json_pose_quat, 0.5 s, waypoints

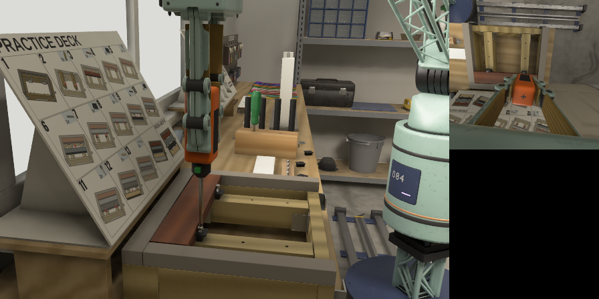R 960 426 240, -1 -1 -100, 57 82 -1, 41. Base. Camera 1155 1000 388, -35 -89 -28, -93 36 3
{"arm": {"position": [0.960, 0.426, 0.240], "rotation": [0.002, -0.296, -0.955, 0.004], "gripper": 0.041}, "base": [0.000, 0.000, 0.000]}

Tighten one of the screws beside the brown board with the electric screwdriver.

{"arm": {"position": [0.960, 0.426, 0.234], "rotation": [0.004, -0.296, -0.955, 0.005], "gripper": 0.032}}
